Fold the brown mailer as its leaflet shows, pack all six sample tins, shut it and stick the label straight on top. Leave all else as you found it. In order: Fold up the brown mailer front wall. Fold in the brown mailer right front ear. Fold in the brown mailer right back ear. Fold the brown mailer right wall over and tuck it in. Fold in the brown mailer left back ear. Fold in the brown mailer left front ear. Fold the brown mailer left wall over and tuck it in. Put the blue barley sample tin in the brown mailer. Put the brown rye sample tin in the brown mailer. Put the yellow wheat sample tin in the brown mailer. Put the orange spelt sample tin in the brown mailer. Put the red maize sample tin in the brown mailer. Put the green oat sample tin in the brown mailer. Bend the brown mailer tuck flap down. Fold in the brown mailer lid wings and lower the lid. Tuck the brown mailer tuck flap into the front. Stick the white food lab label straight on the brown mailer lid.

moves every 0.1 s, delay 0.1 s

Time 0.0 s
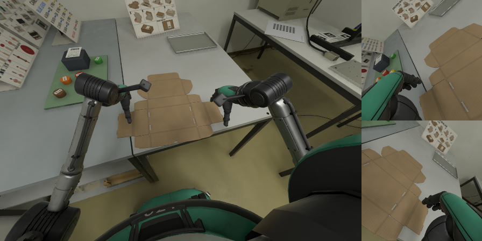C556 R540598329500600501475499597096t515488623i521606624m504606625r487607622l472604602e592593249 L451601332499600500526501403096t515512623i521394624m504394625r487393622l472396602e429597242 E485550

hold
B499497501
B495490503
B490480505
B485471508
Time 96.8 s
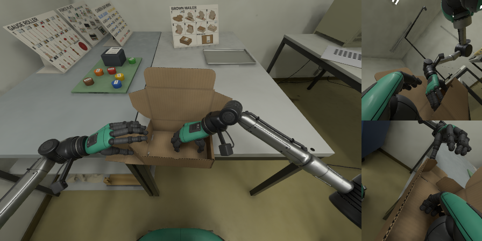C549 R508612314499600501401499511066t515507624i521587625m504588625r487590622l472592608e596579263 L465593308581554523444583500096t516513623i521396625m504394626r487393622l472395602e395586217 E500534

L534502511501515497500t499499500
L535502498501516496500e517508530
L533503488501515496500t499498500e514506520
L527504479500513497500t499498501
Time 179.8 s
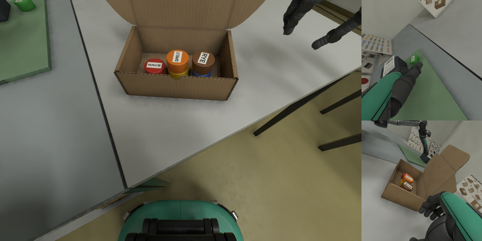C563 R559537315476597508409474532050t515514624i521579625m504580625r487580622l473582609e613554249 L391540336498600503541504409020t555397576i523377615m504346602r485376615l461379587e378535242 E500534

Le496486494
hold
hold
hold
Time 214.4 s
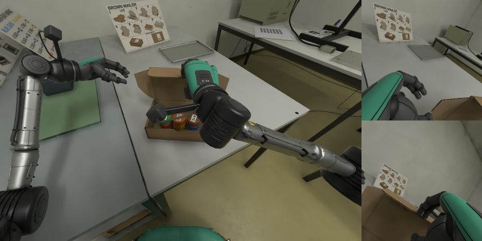C549 R506557335484574566494433574036t515522624i524571625m506574625r490540565l479539560e592570273 L447567360582557510513499401035t515478624i524429625m506428625r490460566l478461560e411586259 E500534

R536502510499481495500m500497500e555468461
R539502505499480495500e552462455
R541501499500480496500e547455450
R542502491499481497500m500498500
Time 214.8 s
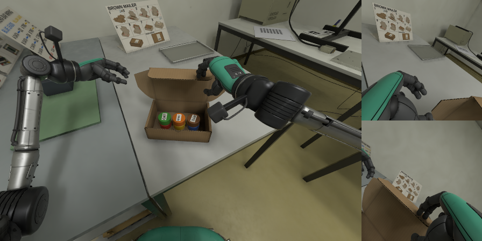C549 R520558338473576560468435569035t515522624i524572625m506572625r490540566l479539560e614557258 L447567360582557510513499401035t515478624i524429625m506428625r490460566l478461560e411586259 E500534

R542502487497482498500
R537502491493488503500m500498500
R532502499490495509500m500501500
R522504506488502512500m500501500
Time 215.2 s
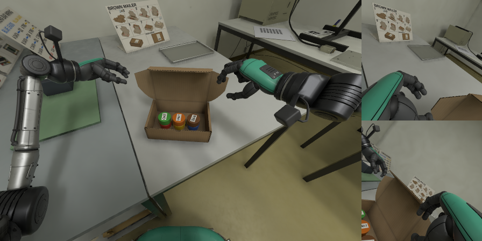C549 R535559333461579548455438565034t515522624i524571625m506571625r490540566l479539560e626539238 L447567360582557510513499401035t515478624i524429625m506428625r490460566l478461560e411586259 E500534

R514505510487506513500
R509505512487508512500
R509505512487509512500
R509505511487509512500
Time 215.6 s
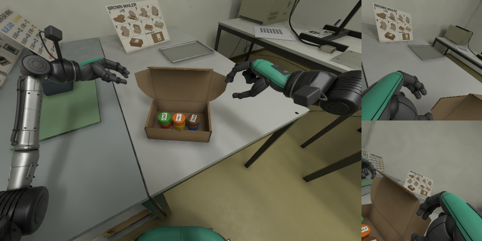C550 R541560337450578538472444578034t515522624i524571625m506572625r490540566l479539560e627537236 L447567360581557510513499401035t515478624i524429625m506428625r490460566l478461560e411586259 E500534

R510505512488509512500
R510505512488509512500
R509505512488509512500
R509504512488509512500
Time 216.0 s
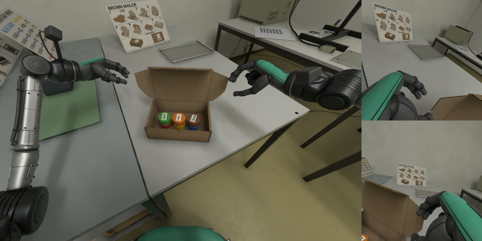C549 R545562341441574531492456590034t515522624i524571625m506572625r490540566l479539560e626539237 L447567360581557510513499401035t515478624i524429625m506428625r490460566l478461560e411586259 E500534

R509505512487509512500
R509505511487509512500
R509505512488509512500
R509505512488509512500
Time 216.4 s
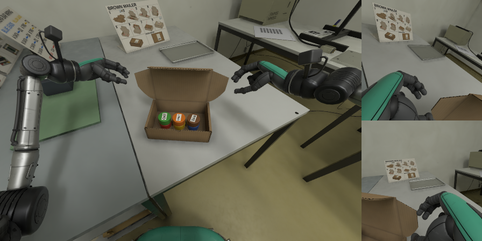C549 R548564346431568526510474596034t515522624i524571625m506572625r490540566l479539560e626541240 L447567360581557510513499401035t515478624i524429625m506428625r490460566l478461560e411586259 E500534

R509506511488508512500
R509505511488508512500
R509505511488508511500
R506503507492506507500
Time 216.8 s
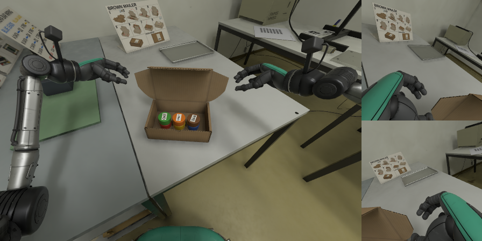C549 R551566351423559523524494597034t515522624i524571625m506572625r490540566l479539560e625543242 L447567360581557510513499401035t515478624i524429625m506428625r490460566l478461560e411586259 E500534

hold
hold
hold
hold
hold
